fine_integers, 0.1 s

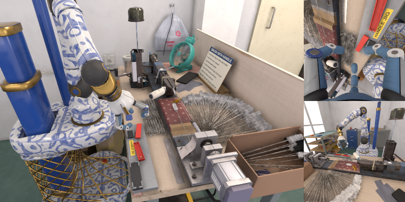R 281 -238 868, 44 24 -86, -88 34 -35, 52, tips 0 -34 135, 29 17 135, -29 17 135. Camera 239 -818 1294, 15 84 -52, 98 -19 -1
28056,-23842,86840,-15609,21028,-911,5206,0,-3440,13530,2919,1689,13505,-2936,1711,13504

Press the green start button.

24044,-26221,85079,-14763,21085,-1482,5210,0,-3406,13595,2939,1711,13515,-2948,1707,13536
